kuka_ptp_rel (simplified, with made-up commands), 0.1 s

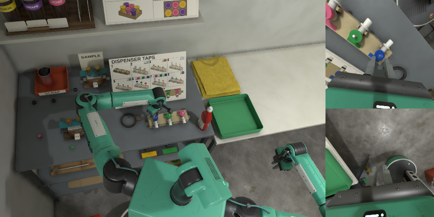R joints 68 85 -75 116 -94 85 -77, 452 -479 167, -1 1 -100, -95 -30 0, 17. L joints 78 45 -92 103 -101 82 -61, 573 220 99, 0 1 -100, -87 49 0, 24. Torso joints 725. Base. Camera -205 86 1453, 53 6 -85, 28 -96 10

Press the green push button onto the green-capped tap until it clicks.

L: PTP_REL {A1 -0.21, A2 2.78, A3 0.25, A4 2.42, A5 -0.10, A6 0.15, A7 2.96}
L: GRIP(31.1)
